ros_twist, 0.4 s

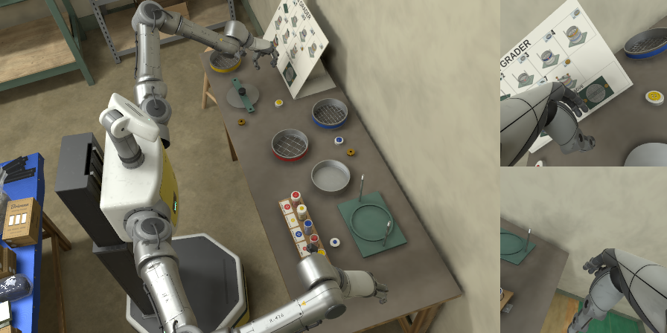R 622 -449 303, 0 0 -100, 100 0 0, 104, tips 9 -10 133, 25 112 135, 7 113 135, -11 113 131. L 502 671 88, 0 -1 -100, -98 -20 0, 48, tips 13 -19 134, 25 -83 136, 6 -83 135, -11 -43 71. Base. Camera 428 -920 1597, -2 58 -81, 99 -10 -10

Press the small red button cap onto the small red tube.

right_twist: {linear: {x: 0.000, y: 0.000, z: 0.000}, angular: {x: 0.00, y: 0.00, z: 0.00}}
right_gripper: {position: 0.104}
right_thumb: {thumb_x: 0.000, thumb_y: 0.000, thumb_z: 0.000}
right_index: {index_x: 0.000, index_y: 0.000, index_z: 0.000}
right_middle: {middle_x: 0.000, middle_y: 0.000, middle_z: 0.000}
right_ring: {ring_x: 0.000, ring_y: 0.000, ring_z: 0.000}
left_twist: {linear: {x: -0.050, y: 0.289, z: -0.013}, angular: {x: 0.00, y: 0.00, z: 0.00}}
left_gripper: {position: 0.048}
left_thumb: {thumb_x: 0.000, thumb_y: 0.000, thumb_z: 0.000}
left_index: {index_x: 0.000, index_y: 0.000, index_z: 0.000}
left_middle: {middle_x: 0.000, middle_y: 0.000, middle_z: 0.000}
left_ring: {ring_x: 0.000, ring_y: 0.000, ring_z: 0.000}
cmd_vel: {linear: {x: 0.000, y: 0.000}, angular: {z: 0.000}}
